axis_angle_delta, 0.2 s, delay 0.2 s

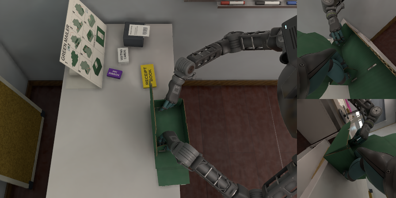R 582 -88 809, 52 8 -85, 5 99 13, 4, tips 17 40 122, 20 57 125, 4 61 125, -12 90 122. L 587 128 819, 38 3 -93, -17 99 -3, 0, tips 15 -33 122, 21 -44 124, 5 -43 123, -12 -42 119. Base. Camera 662 544 2147, 0 -44 -90, -100 0 0

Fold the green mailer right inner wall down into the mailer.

right position: 0.3 0.4 -0.2; rotation: -0.24 -0.76 0.61 2.4; gripper: 0.0; thumb: 0.4 3.2 -2.0; index: 0.0 -2.3 -1.1; middle: 0.0 -1.0 -0.4; ring: 0.0 -0.9 0.0
left position: -0.3 0.0 -1.1; rotation: 0.05 1.00 0.04 1.4; thumb: 0.5 -3.6 -1.9; index: -0.3 2.2 -1.4; middle: 0.1 0.8 -0.5; ring: 0.0 0.1 -0.1
base: 0.0 0.0 0.0
